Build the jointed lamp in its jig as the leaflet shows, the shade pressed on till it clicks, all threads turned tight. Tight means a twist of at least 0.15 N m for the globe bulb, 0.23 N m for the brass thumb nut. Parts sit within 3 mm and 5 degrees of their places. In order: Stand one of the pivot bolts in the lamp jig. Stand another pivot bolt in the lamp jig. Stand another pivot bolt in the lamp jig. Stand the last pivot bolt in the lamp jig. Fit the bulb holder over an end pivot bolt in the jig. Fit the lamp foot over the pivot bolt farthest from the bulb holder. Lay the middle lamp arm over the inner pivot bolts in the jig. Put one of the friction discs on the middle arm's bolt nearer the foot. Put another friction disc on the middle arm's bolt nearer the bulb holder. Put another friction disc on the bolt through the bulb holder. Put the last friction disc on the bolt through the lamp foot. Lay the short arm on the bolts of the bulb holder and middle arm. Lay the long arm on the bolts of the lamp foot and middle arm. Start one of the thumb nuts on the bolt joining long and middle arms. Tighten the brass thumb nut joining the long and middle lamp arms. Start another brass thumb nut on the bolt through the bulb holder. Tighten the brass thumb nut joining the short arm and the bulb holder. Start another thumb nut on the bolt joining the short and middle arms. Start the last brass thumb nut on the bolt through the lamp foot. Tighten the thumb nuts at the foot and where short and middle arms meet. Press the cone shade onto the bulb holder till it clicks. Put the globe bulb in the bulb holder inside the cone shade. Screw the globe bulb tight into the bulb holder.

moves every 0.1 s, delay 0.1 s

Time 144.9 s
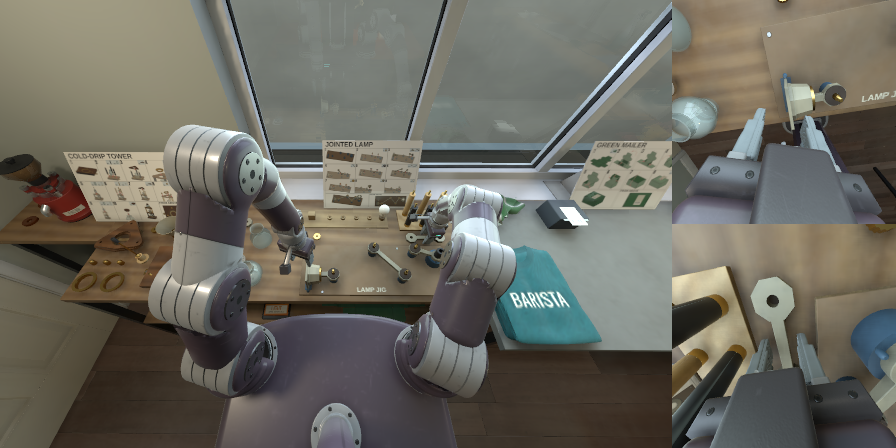C554 R593706380500600509503509400036e575598330 L466670336502600505594499466050e458549306 E500554

L462504503497500503500
L476508501498500502500
L488508500
hold
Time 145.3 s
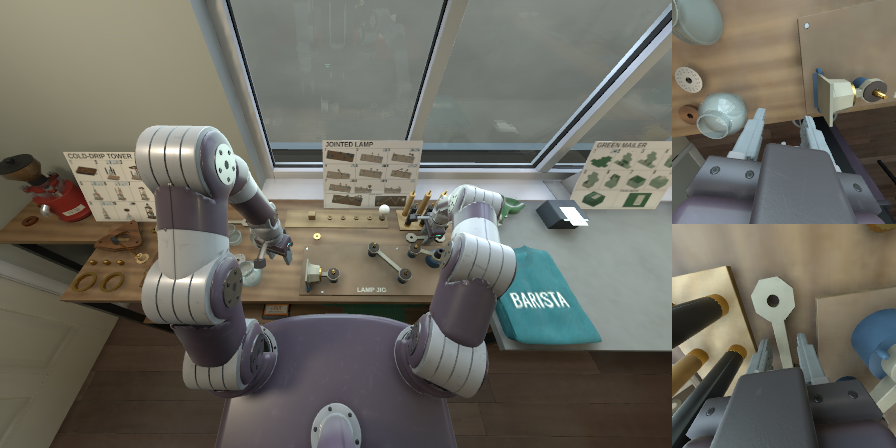C554 R593706380500600509503509400036e575598330 L452673337501600500594499466050e452551309 E500554

L498500499500499501500
R499499499500500500464
hold
hold
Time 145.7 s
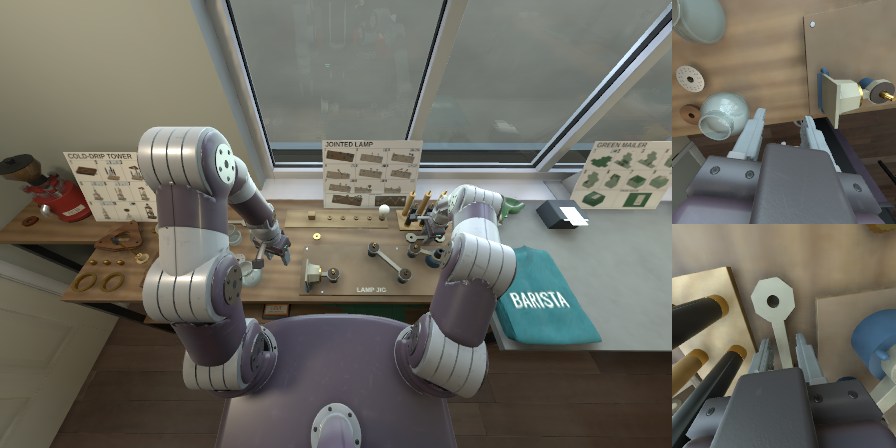C554 R593706380500600509503509400015e575598330 L451673337500600500594500467050e451551309 E500554

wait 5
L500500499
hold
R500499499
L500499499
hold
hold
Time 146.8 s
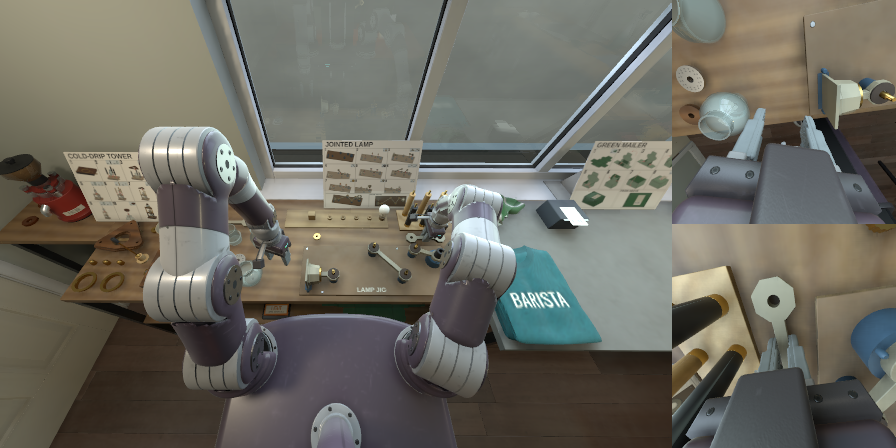C554 R593706380500600509503509400015e575598330 L452673337500600500594500467050e452551309 E500554

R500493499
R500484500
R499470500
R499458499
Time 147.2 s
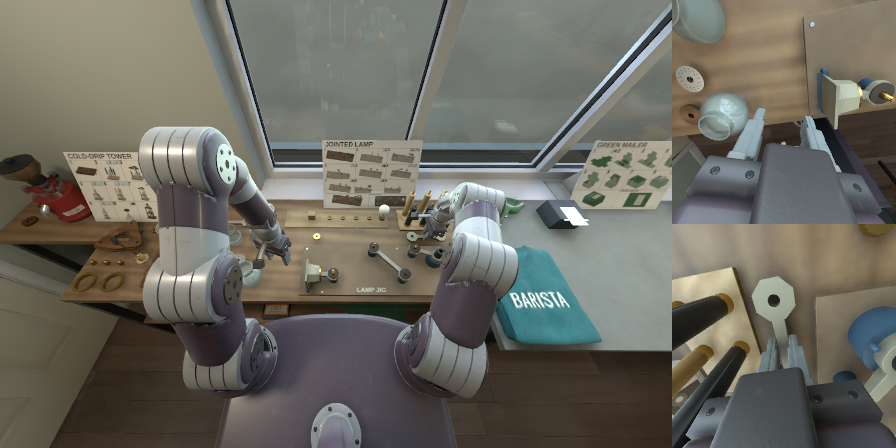C554 R593700379500600509503509400016e574593329 L452673337500600500594500467050e451551309 E500554

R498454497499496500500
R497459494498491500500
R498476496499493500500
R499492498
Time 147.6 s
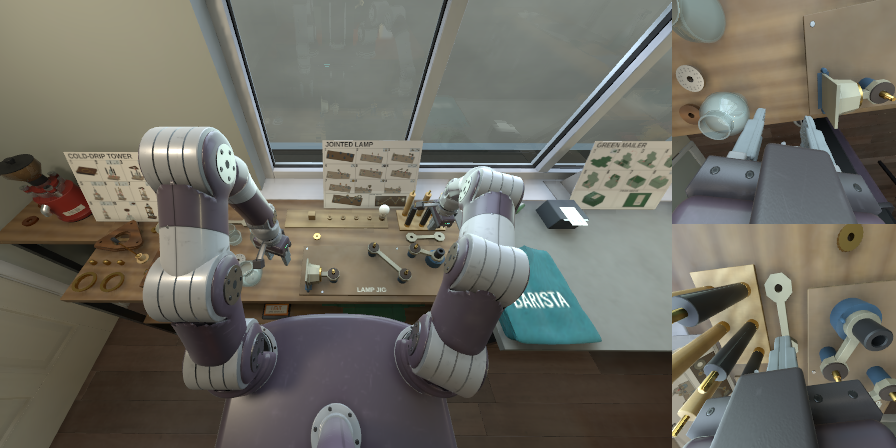C554 R592684379500600509511509401000e573581325 L452673337500600500594500467050e452551309 E500554

hold
hold
R501504500500501500529
R502511502500502500500
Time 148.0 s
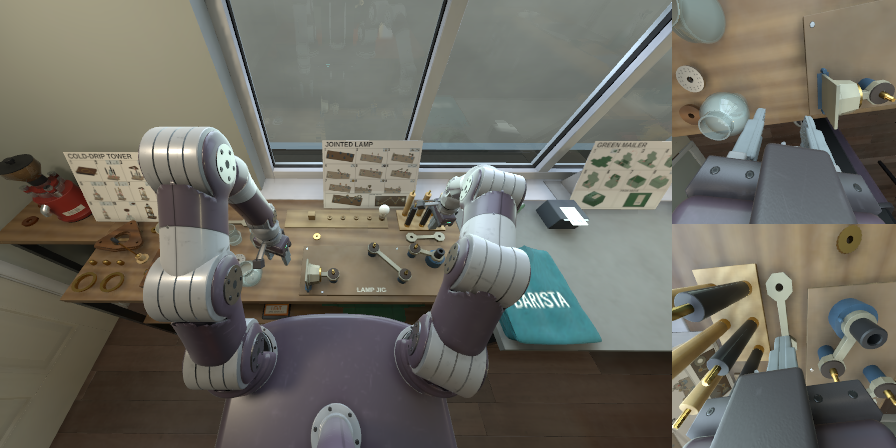C554 R592685379500600508511508401019e573582325 L452673337500600500594500467050e452551309 E500554

R502520502500503500500
R501525501501504500500
R500522500501504500500
R499515498
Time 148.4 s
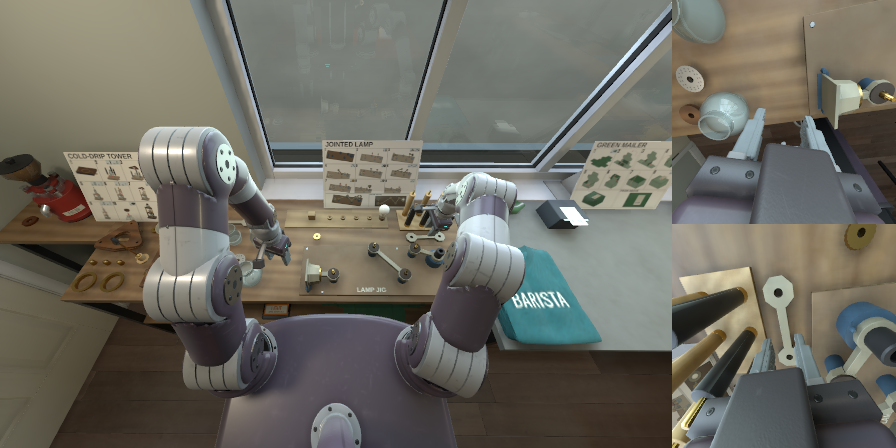C554 R593694379500600508505508400029e574589328 L452673337500600500594500467050e451551309 E500554

R499507498
hold
hold
hold
R500505500
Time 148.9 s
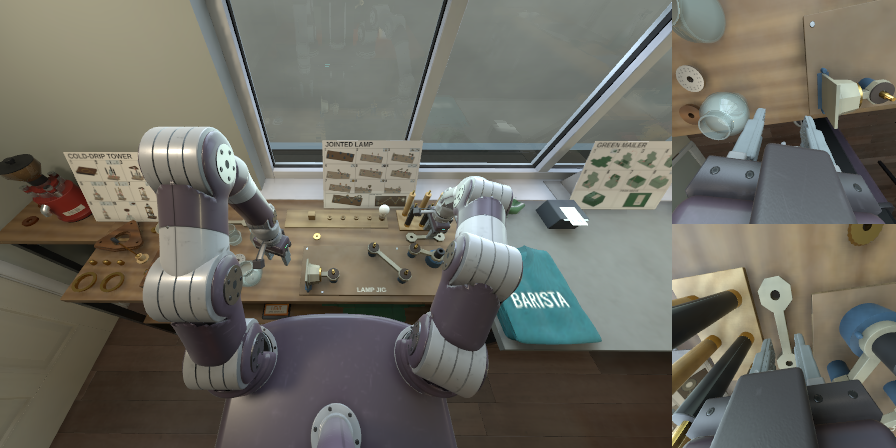C554 R593696379500600509505509401029e574591328 L452673337500600500594500467050e452551309 E500554

R500512501
R500516501
R500517501
R499515500
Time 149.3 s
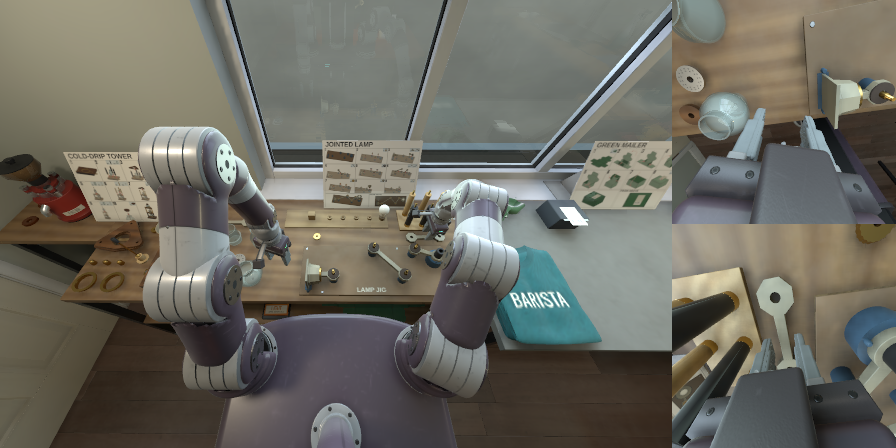C554 R593702380500600509505509400029e575597330 L452673337500600500594500467050e452551309 E500554

R499511500
R499505499
R500501499
hold
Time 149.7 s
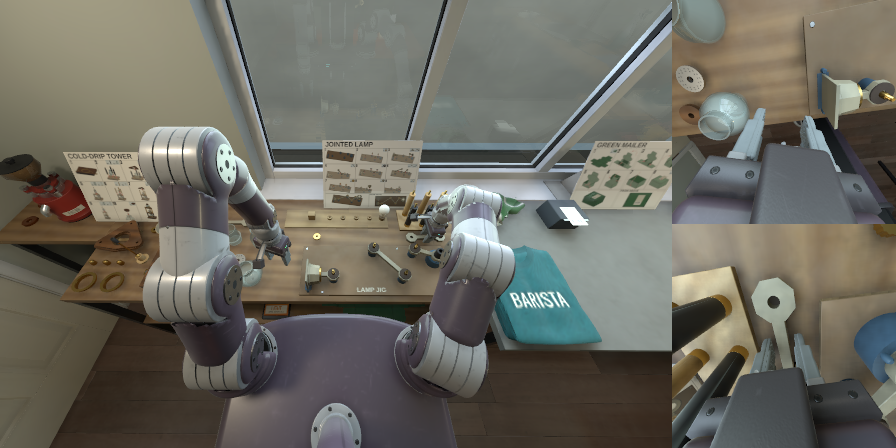C554 R593706380500600509505509401029e575599331 L452673337500600500594500467050e452551309 E500554

hold
R499499499500500500471
hold
hold
hold
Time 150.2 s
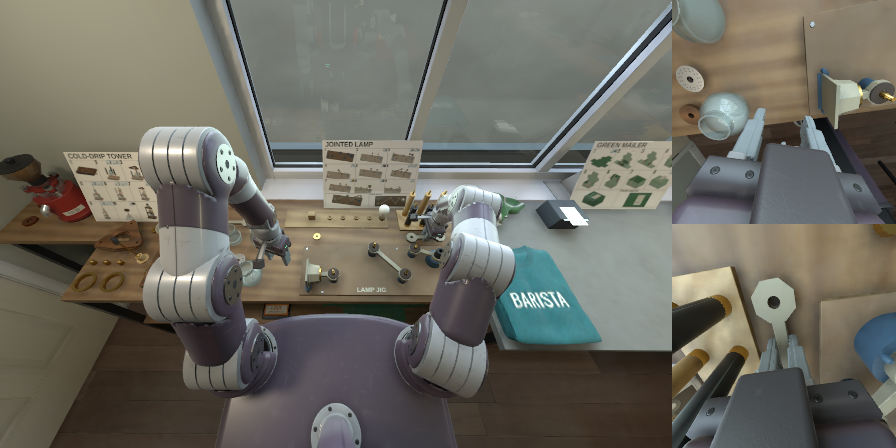C554 R593706380500600509505509400015e575599331 L452673337500600500594500467050e452551309 E500554

hold
hold
R500491499
R500480500
R500465500
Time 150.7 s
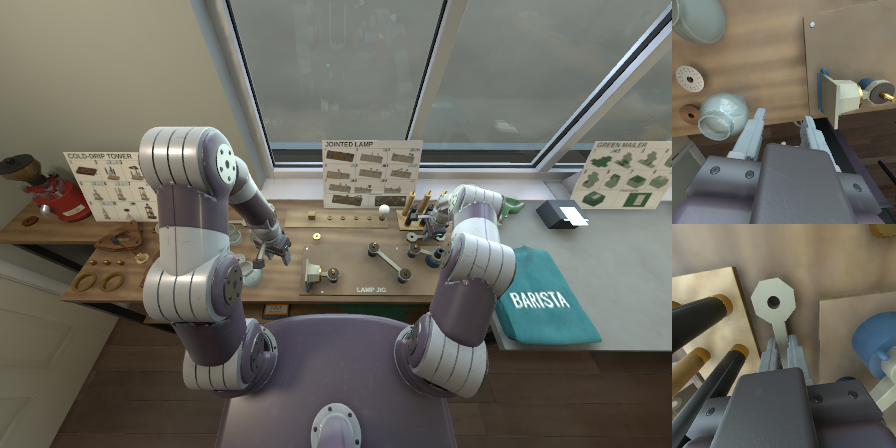C554 R593703380500600509505509401015e575596330 L452673337500600500594500467050e451551309 E500554

R499455499
R498453496499495500500
R496458492499489500500
R491469483498483500500
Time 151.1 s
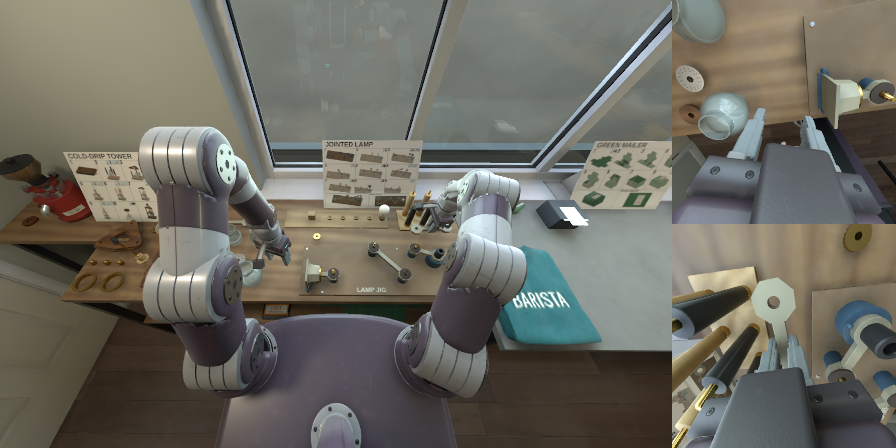C554 R593685379500600509513509401015e573582325 L452673337500600500594500467050e452551309 E500554

R487478475497478500500
R484486470497476500500
R483491467497476500500
R483494466498476499500
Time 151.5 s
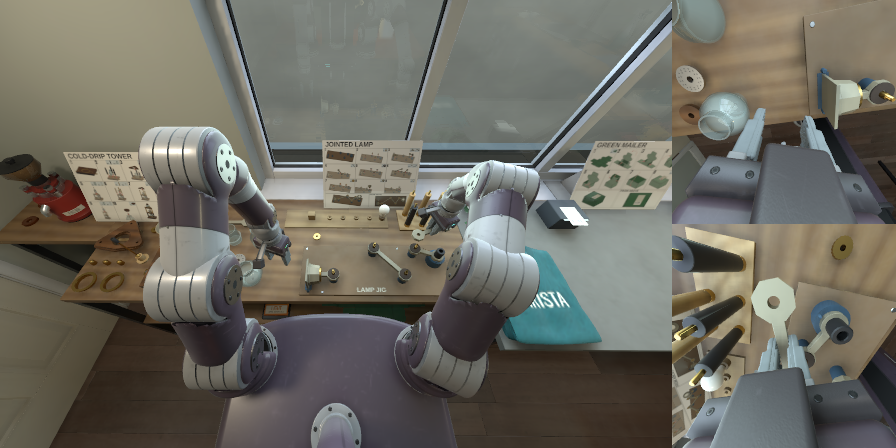C554 R587679367498600505545506411015e570572319 L452673337500600500594500467050e452551309 E500554

R484495467498476499500
R484497467497476499500
R484498467497476499500
R485500468498477499500
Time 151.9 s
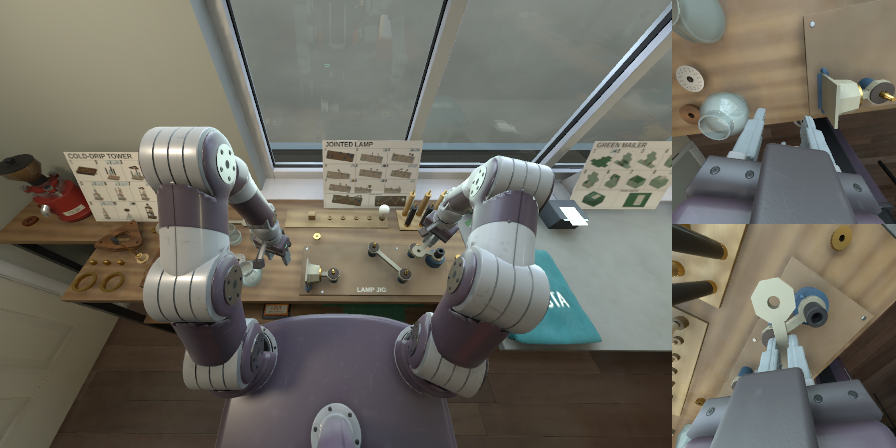C554 R580678353499600502573502432015e566565313 L452673337500600500594500467050e452551309 E500554

R486503471498479499500
R490505479499483499500
R494506488499489499500
R497504495499495500500
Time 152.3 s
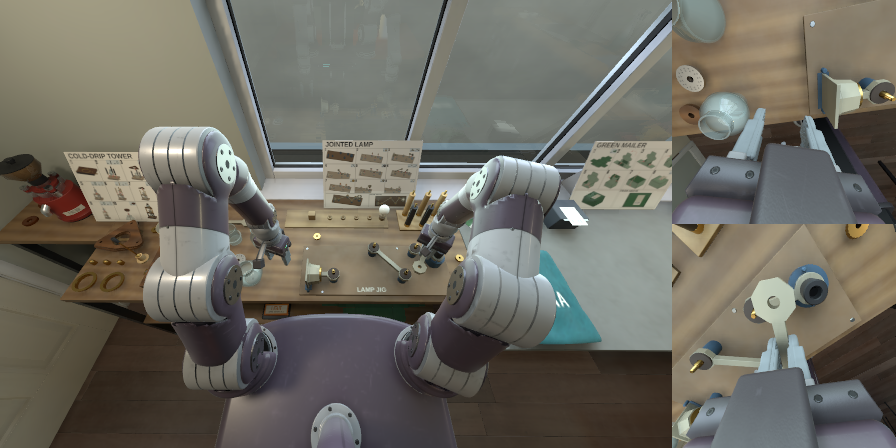C554 R576680345500600500588500452015e564564310 L452673337500600500594500467050e452551310 E500554

hold
hold
hold
R492500500501500500500
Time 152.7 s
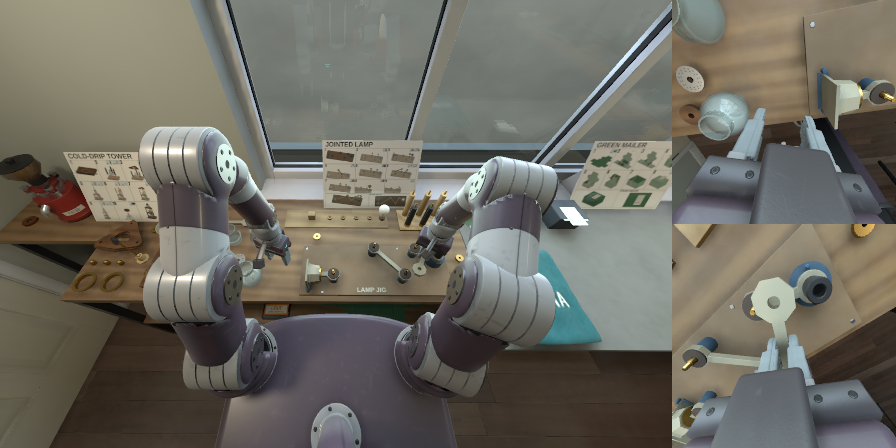C554 R576681344500600500588500453015e564564311 L452673337500600500594500467050e452551309 E500554

R484502501
R480504502501500501500
R481506502
R488510501501499501500
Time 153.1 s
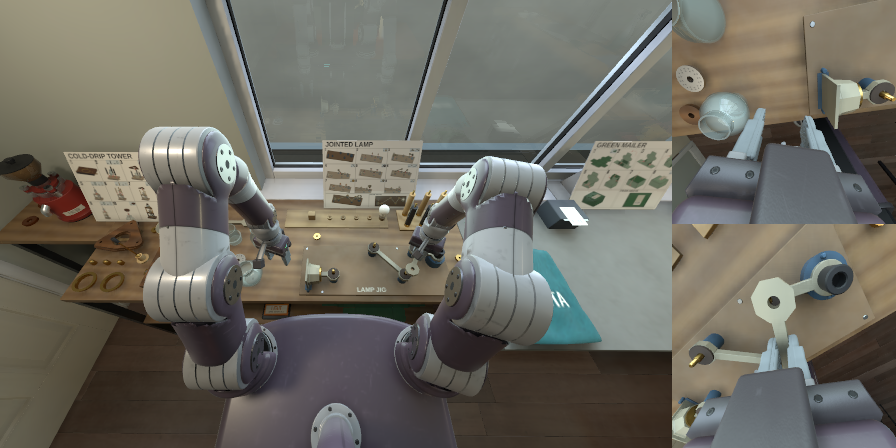C554 R569683345499600501588501453015e560565312 L452673337500600500594500467050e452551309 E500554

R495511500
R499507499501500500500
hold
hold
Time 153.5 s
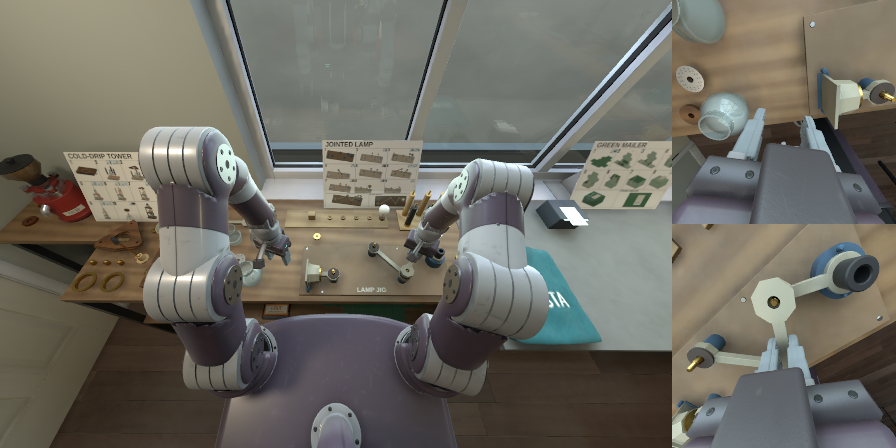C554 R567687346499600502589502454015e560568314 L452673337500600500594500467050e452551309 E500554

hold
R500499499
R500501499
R499503499
R499504499
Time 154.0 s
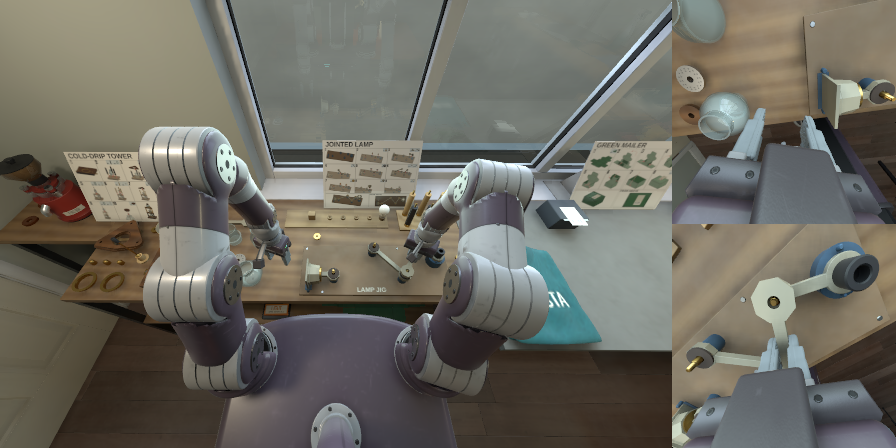C554 R567687346499600502589502454015e560568314 L452673337500600500594500467050e452551309 E500554

R499504498
R500504498
R500503499
R500502499
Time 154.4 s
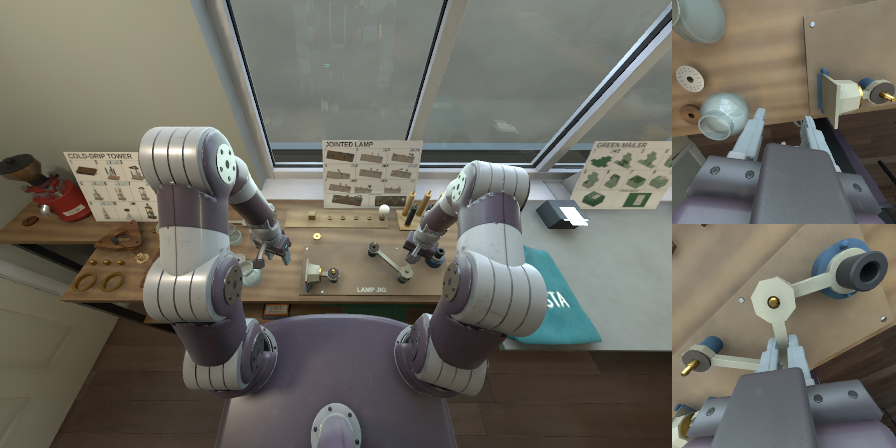C554 R567689345499600502589502454015e561570315 L452673337500600500594500467050e452551309 E500554

hold
R499499499500500500500
hold
hold
R500499499500500500514
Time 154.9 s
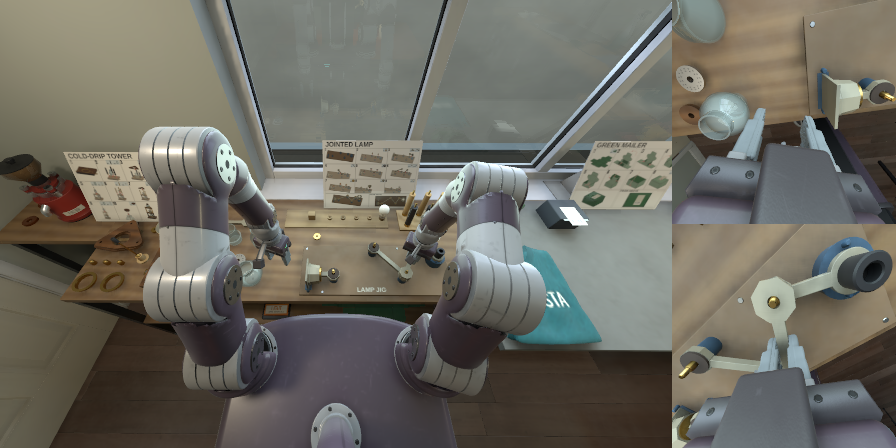C554 R567690345499600501589502454015e560570316 L452673337500600500594500467050e452551309 E500554

hold
hold
R500495499
R500489499
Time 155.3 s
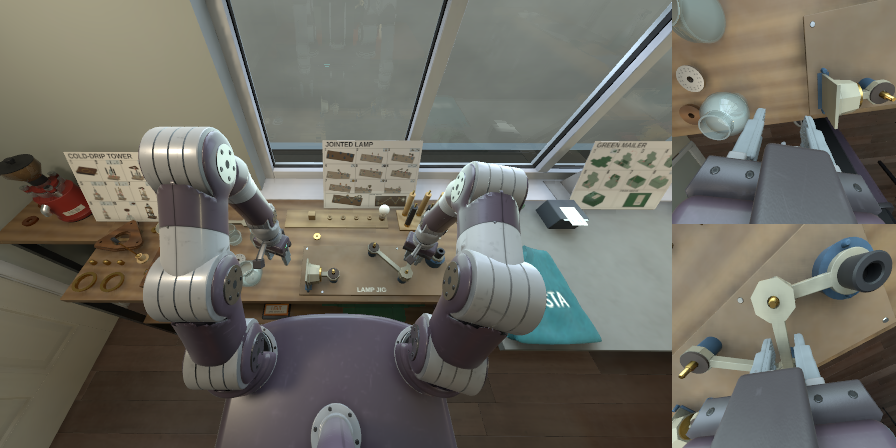C554 R567690345499600501589502454029e561570315 L452673337500600500594500467050e452551309 E500554

R500480499
R500472499
R500472499
R499479499
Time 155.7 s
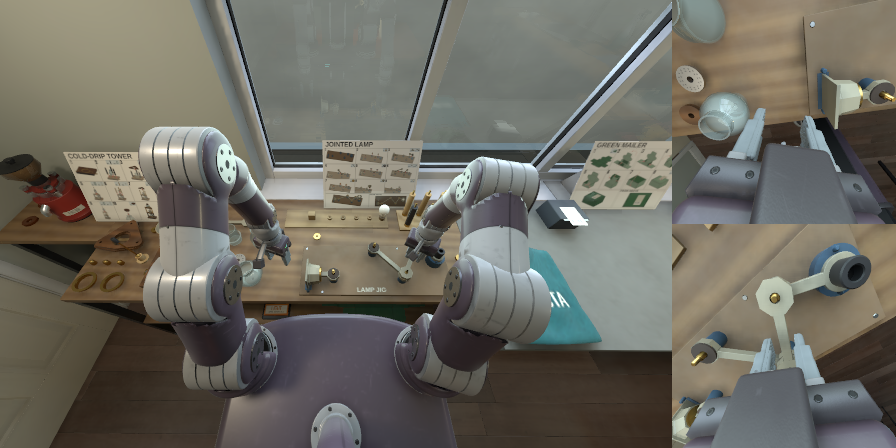C554 R567681345499600502589502454029e559562310 L452673337500600500594500467050e452551309 E500554

R500488500
R500495499
hold
hold
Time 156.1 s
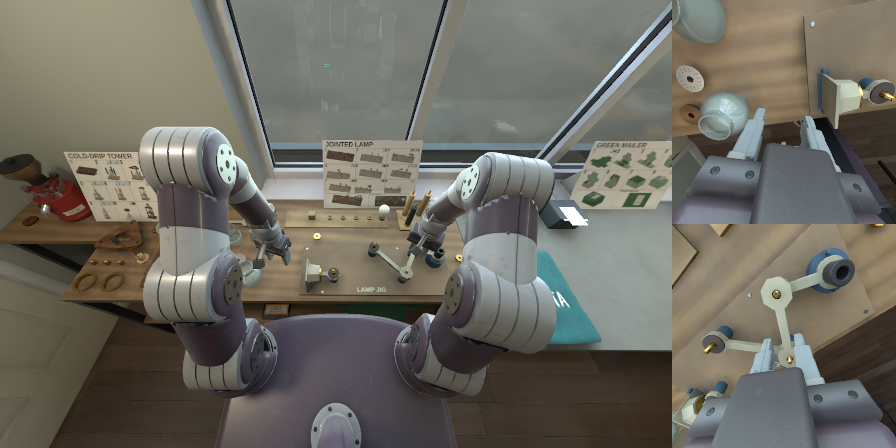C554 R567676345499600502589502454029e559560309 L452673337500600500594500467050e452551310 E500554

hold
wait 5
B500505500
B500512500
R498499499 B500521500
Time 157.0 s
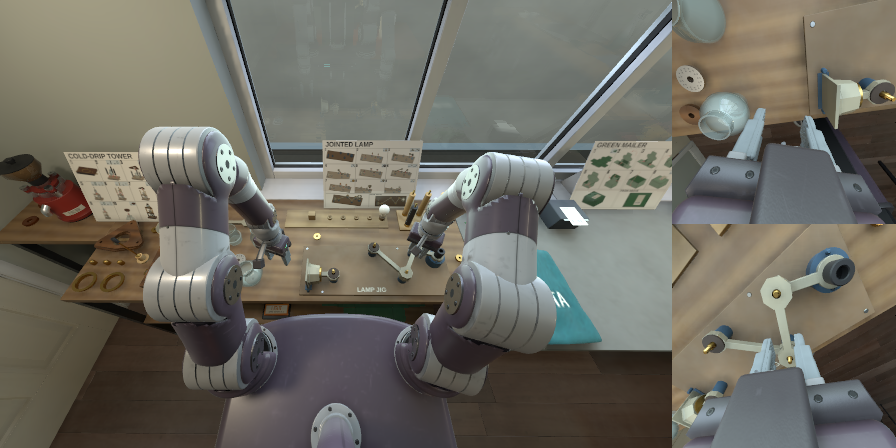C554 R567677345498600501589502454029e557560309 L451673337500600500594501467050e449551309 E500554

B500529500
B500537500
B500543500
B500550499
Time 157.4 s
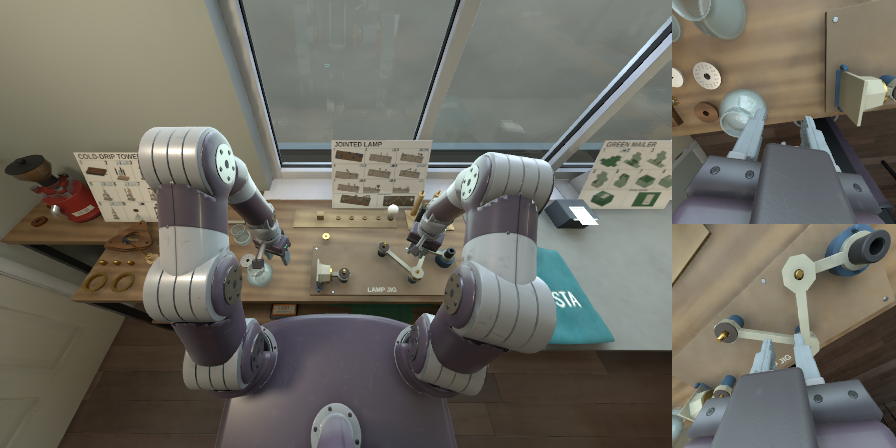C554 R567676345499600501589502454029e555560309 L451673337500600500594500467050e448551309 E500554

B500556499
B500561500
B499564500
B499568500
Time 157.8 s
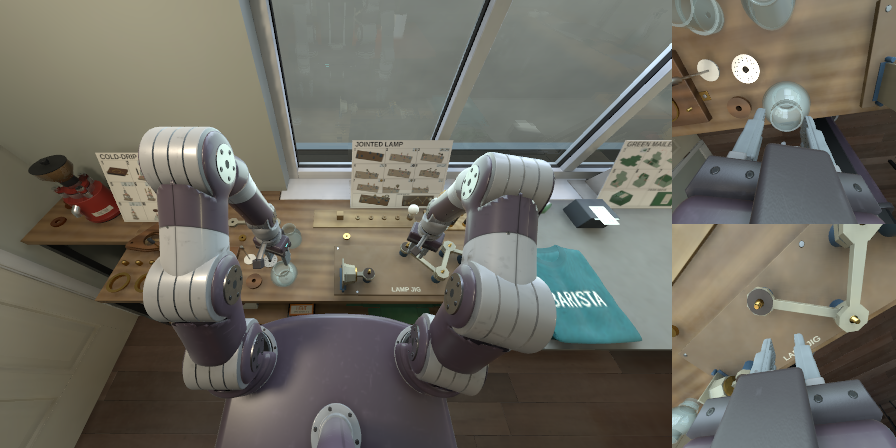C554 R567676345499600501589502454029e555561308 L451673337500600500594500467050e448551309 E500554

B500570499
B500572499
B500572500
B500572500
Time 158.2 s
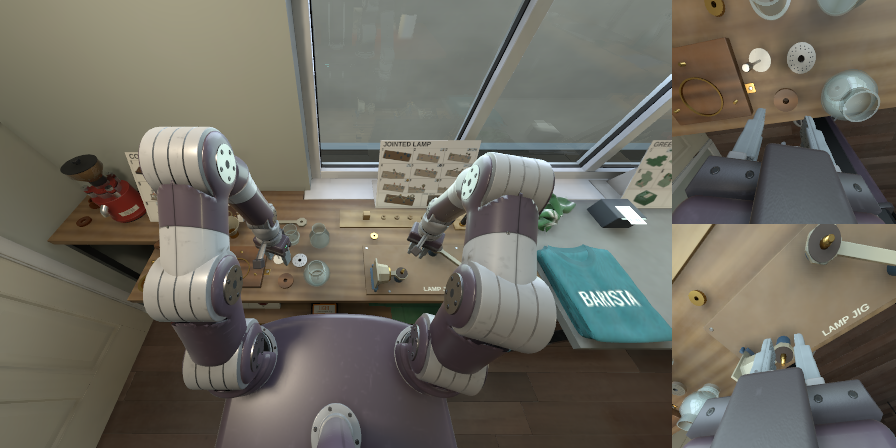C554 R567677345499600501589502454029e555561309 L452673337500600500594500467050e448551309 E500554

B500570500
B500567499
B500563499
B500559500
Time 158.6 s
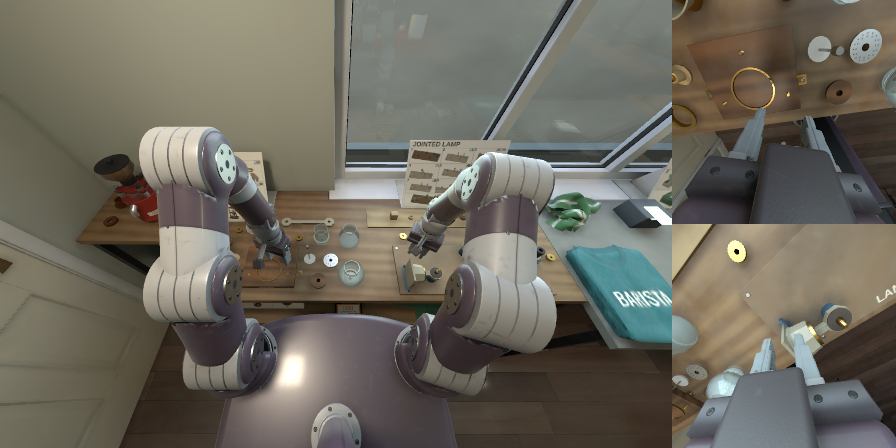C554 R568676345499600501589502454029e556561309 L452673337500600500594500467050e449551310 E500554

B500554500
B500548500
B499541500
B499534500
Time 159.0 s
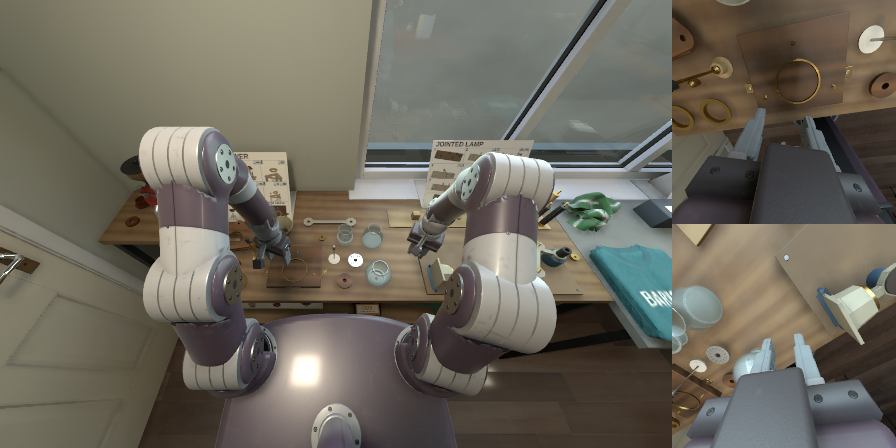C554 R568676345499600501589501454029e558561308 L452674337500600500594500467050e451551309 E500554

B500526500
B501518500
B500509500
hold
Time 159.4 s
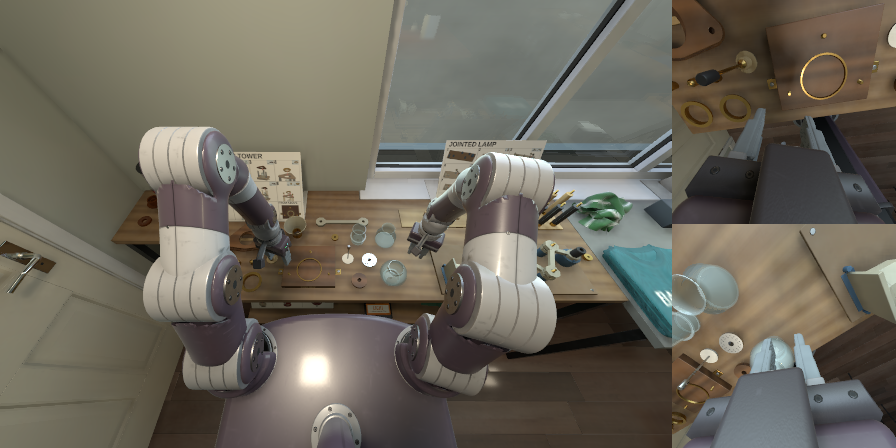C554 R568676345499600501589501454029e560561309 L452674337500600500594500467050e453551310 E500554

hold
hold
hold
hold
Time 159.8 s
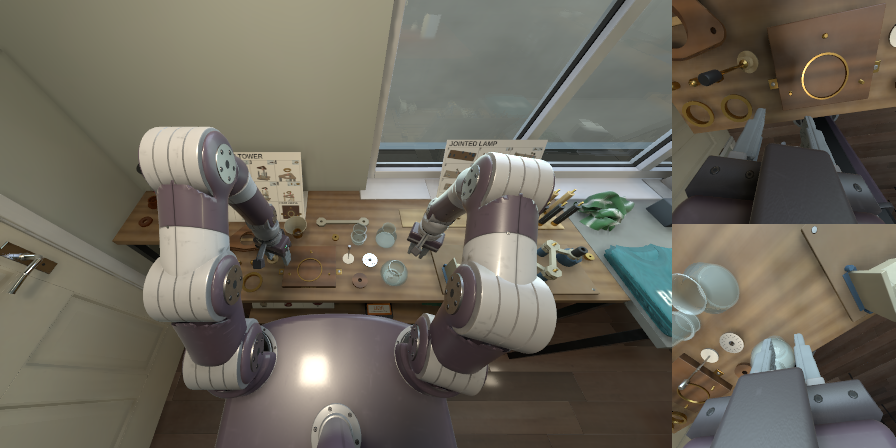C554 R567676345499600501589502454029e558561309 L452673337500600500594500467050e451551310 E500554

R494499504500495500500
R489499509500490500500
R482499517500483499500
R476499523500476499500
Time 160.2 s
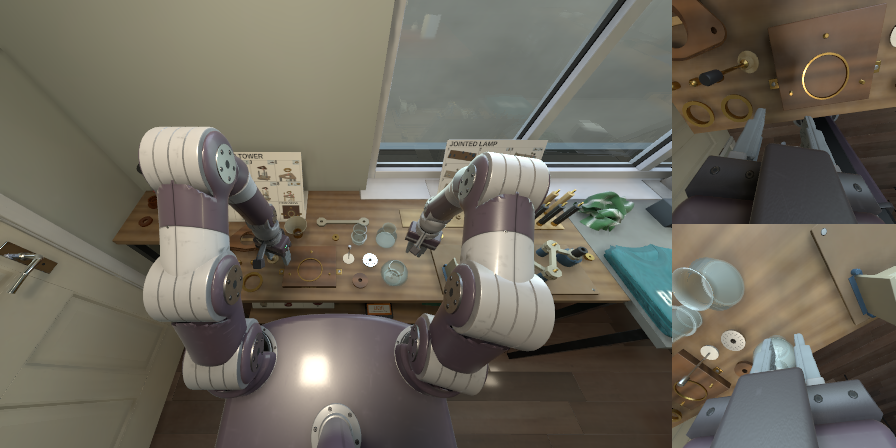C554 R564676348499600501593501463029e556562311 L452673337500600500594500467050e452551310 E500554

R472499526500472499500
R470499528500470499500
R469499529500470499500
R469500529500470500500
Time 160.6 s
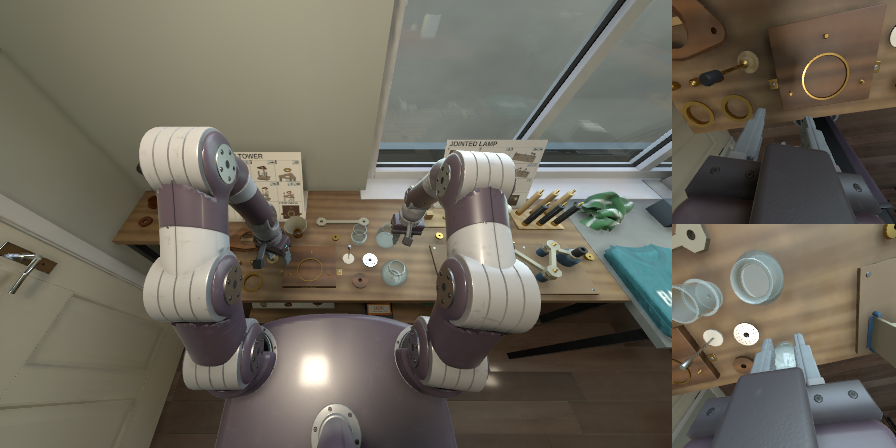C554 R552676360501600500600499504029e549565317 L452673337500600500594500467050e452551309 E500554

R469500529501470500500
R469500530501470500500
R469501530501470499500
R470502529501470499500
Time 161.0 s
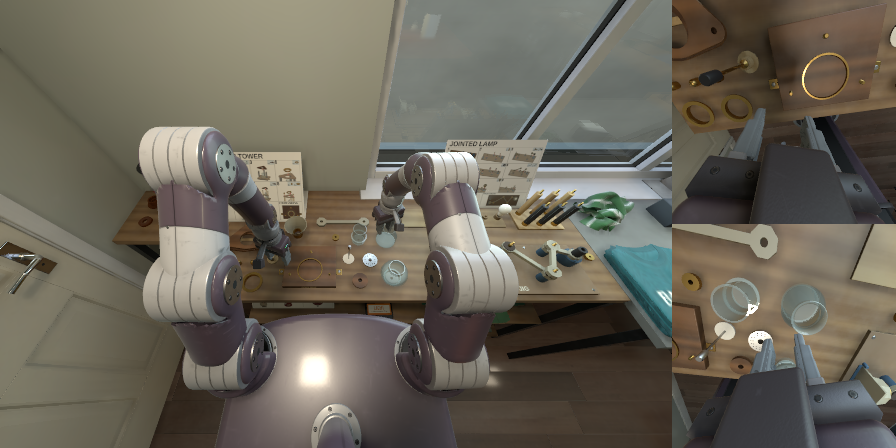C554 R539677372502600500588498547029e541572324 L452673337500600500594500467050e452551309 E500554

R470503529501469500500
R470505529501469500500
R470507529502470500500
R470510529502470500500
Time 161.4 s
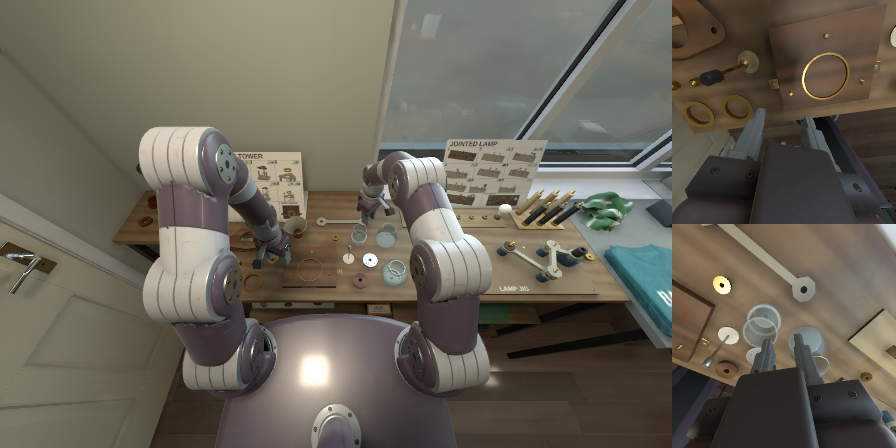C554 R526679385502600502559497581029e534581330 L452673337500600500594500467050e452551309 E500554

R472514527502470500500
R474519525502470500500
R480525519502472500500
R488530513502475500500
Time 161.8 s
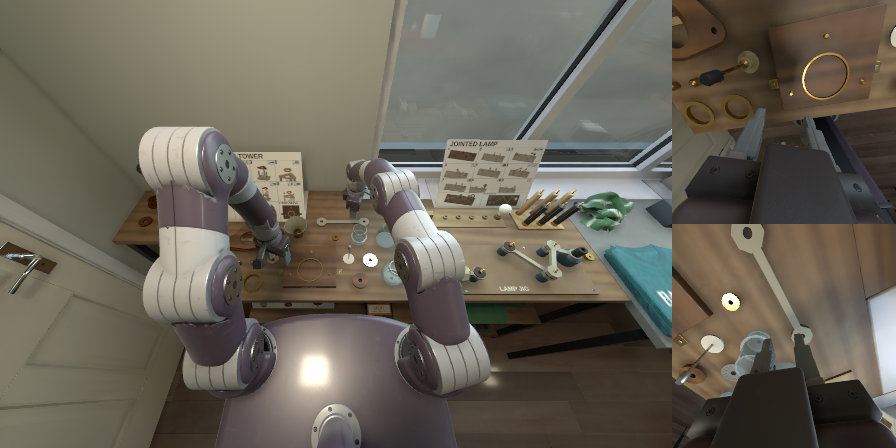C554 R514686396501600504518496598029e528597336 L452673337500600500594500467050e452551309 E500554

R494527506502484501500
R499521501501494501500
R501511499
hold
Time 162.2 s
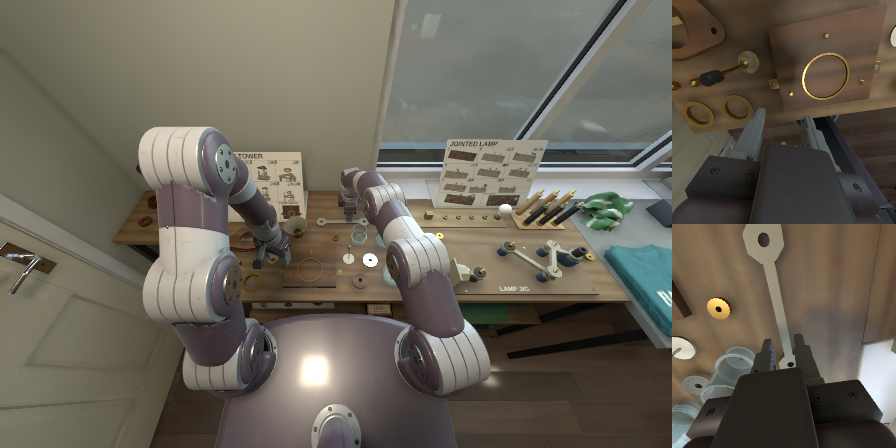C554 R511696399500600505499495600029e527605337 L452673337500600500594500467050e452551309 E500554

R500499499501500500500
hold
R500500499
R501505500
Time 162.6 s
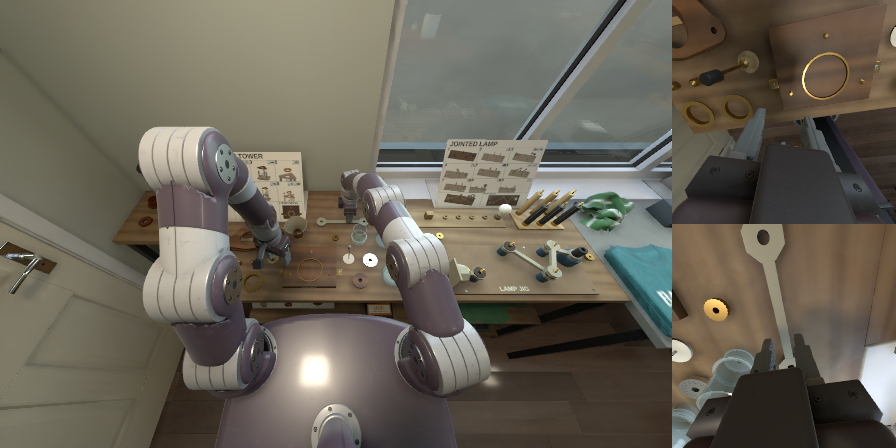C554 R511697399500600505499495600029e527605337 L452673337500600500594500467050e452551309 E500554

R501511500
R500515500
R500518499
R500515499
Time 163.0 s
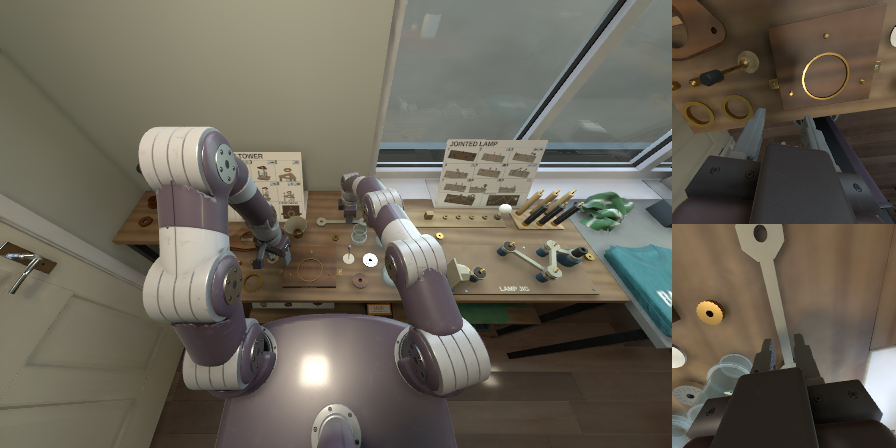C554 R511702399500600505499495600029e527611338 L452673337500600500594500467050e452551309 E500554

R501511499
R501505500
hold
hold
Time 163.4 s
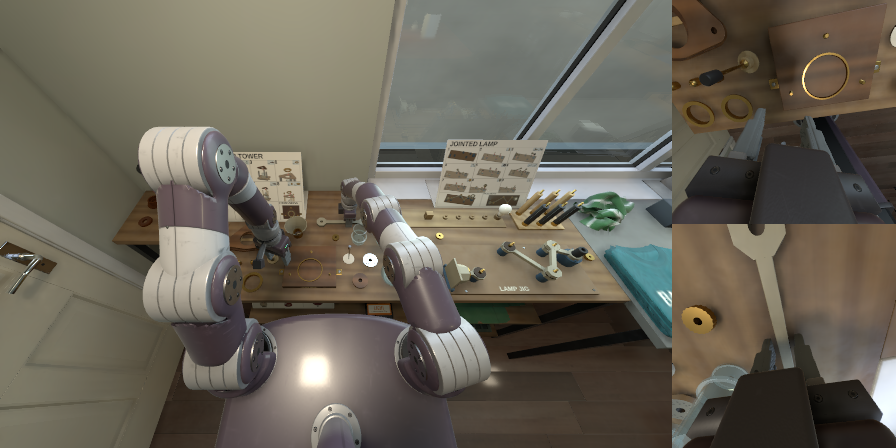C554 R511706399500600505499495600029e527614338 L452673337500600500594500467050e452551309 E500554

R500499498500500500472
hold
hold
hold
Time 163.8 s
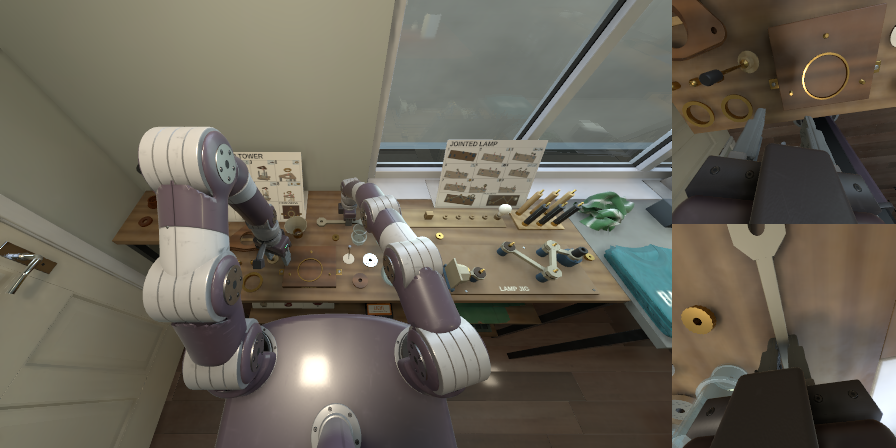C554 R511706399500600505499495600015e527614338 L452673337500600500594500467050e452551309 E500554

hold
hold
R501491499
R500481499
R500466500
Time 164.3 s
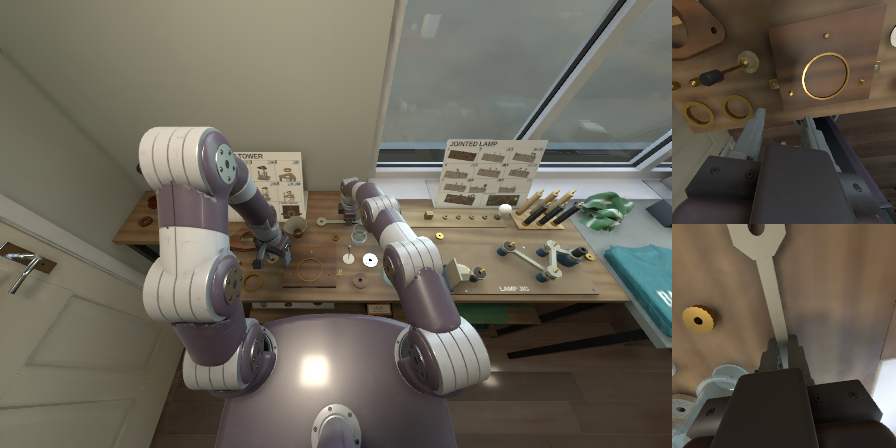C554 R512704399500600505499495600015e527611338 L452674337500600500594500467050e452551309 E500554

R501456499500501500500
R508453495500509501500
R517457492500517501500
R528465488499521500500
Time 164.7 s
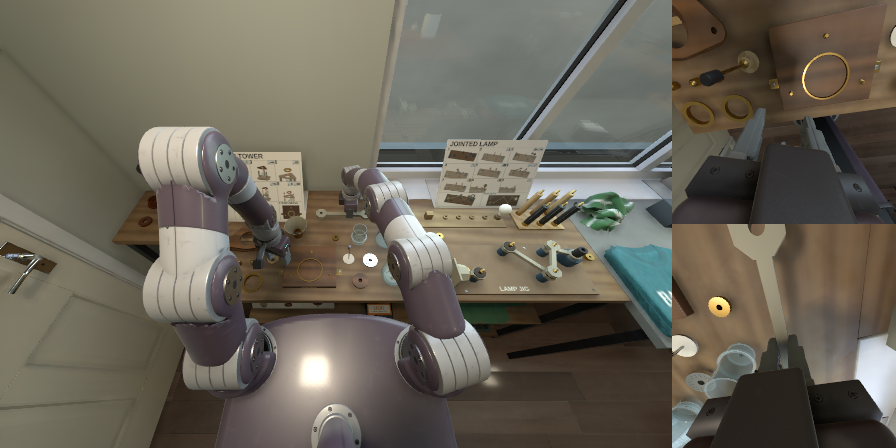C554 R514687398500600506508494600015e529594335 L452674337500600500594500467050e452551309 E500554

R537472484498522500500
R542480481499523500500
R543485480499523500500
R544489479499522500500
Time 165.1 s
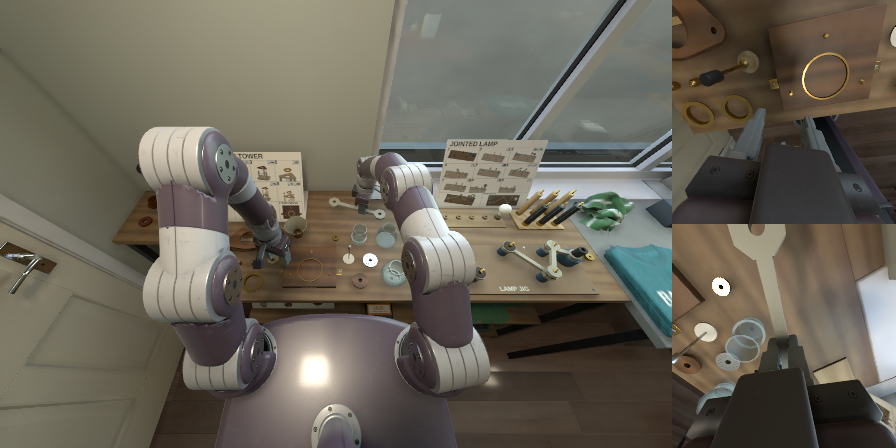C554 R529677392502600505540495592015e538581331 L452673337500600500594500467050e452551309 E500554

R545492480499522500500
R546494480499522500500
R546496480499523500500
R545497480499523500500
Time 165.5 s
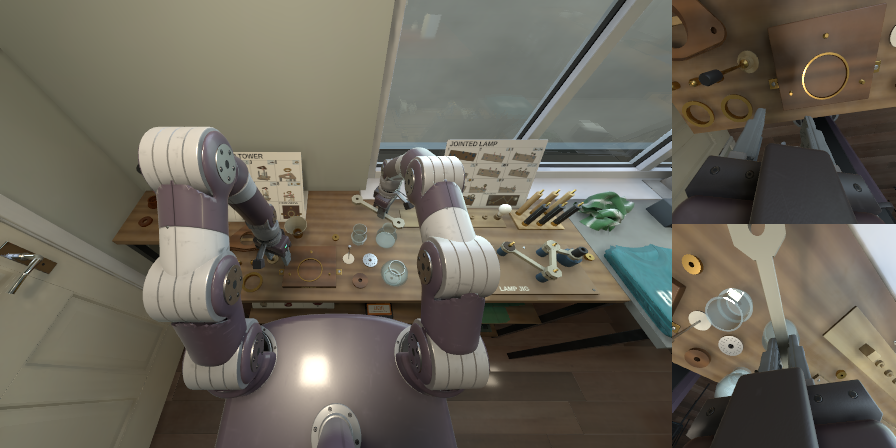C554 R548674384502600503567496574015e548574327 L452673337500600500594500467050e452551309 E500554

R545498479500522500500
R545498479500522500500
R545498480500523500500
R545498480499523500500
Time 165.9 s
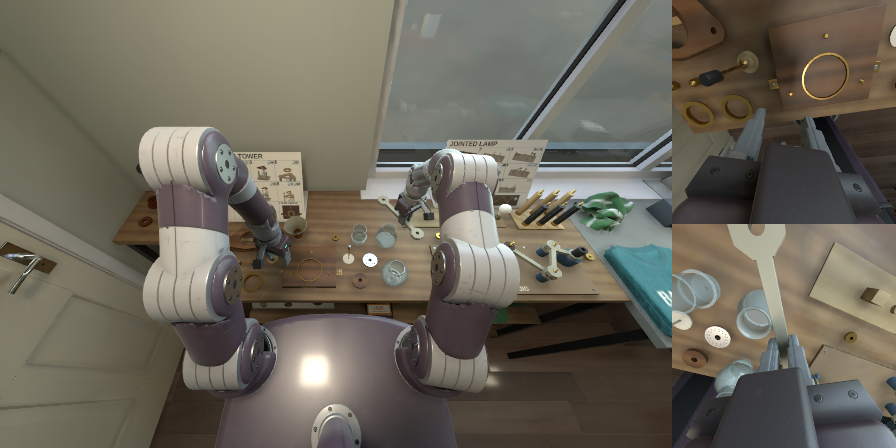C554 R567674376502600502588497548015e558571323 L452673337500600500594500467050e452551309 E500554

R545499480500522500500
R545499479500522500500
R545499480500522500500
R545498480500522500500
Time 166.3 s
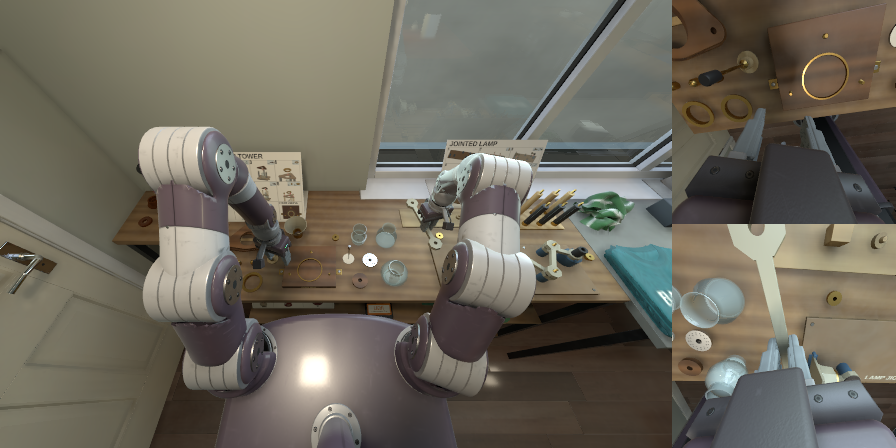C554 R586674368502600501599498517015e569570319 L452673337500600500594500467050e452551309 E500554

R544498480500522500500
R544498480500523500500
R545499480500523500500
R545499480500523500500
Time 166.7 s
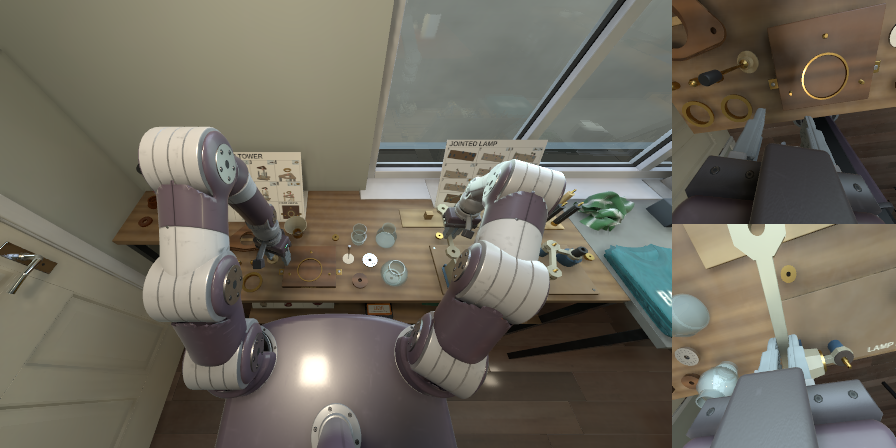C554 R605674360501600500599499484015e579571315 L452673337500600500594500467050e451551309 E500554

R545498480500522500500
R545498480500522499500
R544499480500522499500
R544500480501522500500
